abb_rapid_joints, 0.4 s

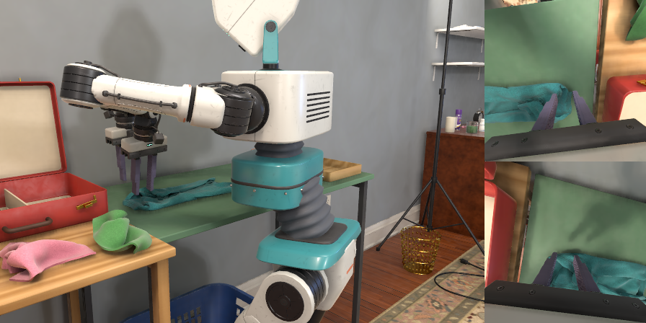R joints 88 -9 -84 41 -102 95 64, 576 20 88, 6 -9 -99, -25 -97 8, 42. L joints 103 37 -107 116 -96 68 -114, 447 100 79, 22 -12 -97, 25 97 -6, 39. Torso joints 315. Base. Camera -435 1030 421, 49 -85 -20, -87 -50 0
T_ROB_R: MoveAbsJ [88.1,-9.1,-83.6,41.2,-102.4,94.9,63.9], vmax, fine, tool0;
T_ROB_R: g_MoveTo 42.0;
T_ROB_L: MoveAbsJ [103.4,36.6,-107.4,115.6,-95.5,67.9,-114.1], vmax, fine, tool0;
T_ROB_L: g_MoveTo 39.1;
Set_torso [315.3];
Set_base [0.0,0.0,0.0];

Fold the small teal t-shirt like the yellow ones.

T_ROB_R: MoveAbsJ [87.2,-14.1,-84.7,33.4,-103.4,93.4,64.2], vmax, fine, tool0;
T_ROB_L: MoveAbsJ [100.7,35.9,-107.7,113.8,-96.8,64.8,-117.8], vmax, fine, tool0;
Set_base [0.0,-0.1,0.0];
